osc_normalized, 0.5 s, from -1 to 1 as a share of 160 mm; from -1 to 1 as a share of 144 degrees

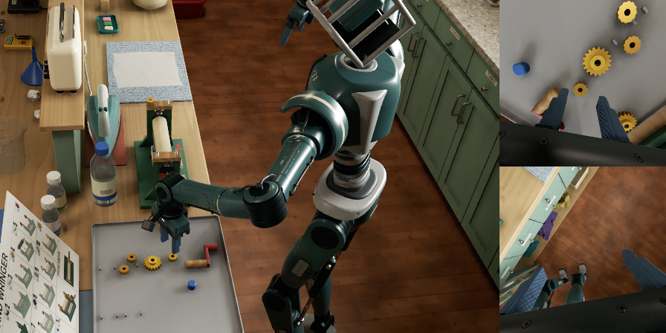R 356 -289 1193, 26 1 -96, 0 -100 -1, 110. L 282 504 936, 0 0 -100, 94 -35 0, 42. Base. Camera -415 1521 2286, 33 -68 -65, -86 -50 9

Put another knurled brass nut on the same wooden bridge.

[0.000, 0.000, 0.000, 0.000, 0.000, 0.000, -1.00, -0.017, -0.024, -0.127, 0.000, 0.000, 0.005, 0.24, 0.000, 0.000, 0.000]
